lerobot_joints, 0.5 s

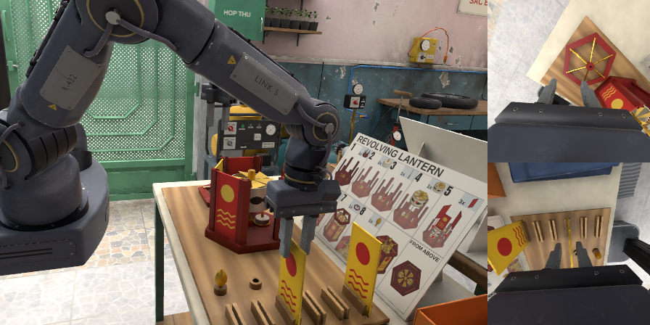R joints 40 34 28 89 -40 60 -87, 479 -394 916, 0 0 -100, -100 0 0, 28. L joints 16 34 30 87 -38 71 -122, 510 219 992, 0 0 -100, 54 -84 -1, 48. Torso joints 523. Base. Camera 181 -894 1251, 34 89 -31, 94 -34 7
{"right_j1.pos": 39.8, "right_j2.pos": 34.1, "right_j3.pos": 27.5, "right_j4.pos": 89.1, "right_j5.pos": -40.0, "right_j6.pos": 60.0, "right_j7.pos": -86.7, "right_grip.pos": 26, "left_j1.pos": 15.9, "left_j2.pos": 34.1, "left_j3.pos": 29.6, "left_j4.pos": 87.3, "left_j5.pos": -38.4, "left_j6.pos": 71.1, "left_j7.pos": -121.6, "left_grip.pos": 43, "t1.pos": 522.5, "forward.pos": 0.0, "left.pos": 0.0, "turn_left.pos": 0.0}

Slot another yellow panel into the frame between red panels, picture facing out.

{"right_j1.pos": 39.6, "right_j2.pos": 33.8, "right_j3.pos": 27.6, "right_j4.pos": 88.9, "right_j5.pos": -39.7, "right_j6.pos": 60.7, "right_j7.pos": -86.7, "right_grip.pos": 0, "left_j1.pos": 15.9, "left_j2.pos": 34.1, "left_j3.pos": 29.6, "left_j4.pos": 87.3, "left_j5.pos": -38.4, "left_j6.pos": 71.0, "left_j7.pos": -121.6, "left_grip.pos": 43, "t1.pos": 522.6, "forward.pos": 0.2, "left.pos": 0.0, "turn_left.pos": 0.0}
